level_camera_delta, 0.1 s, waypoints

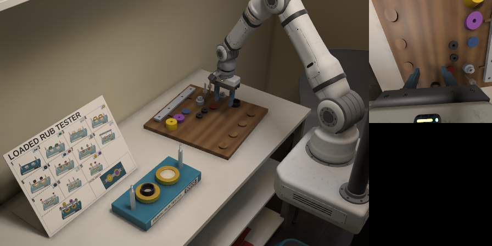R 168 1093 1674, -1 100 0, -81 -1 59, 56. Base. Camera 1203, 0 58 81, 100 -1 0

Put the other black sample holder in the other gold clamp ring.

R552520587501501500499 B501500500
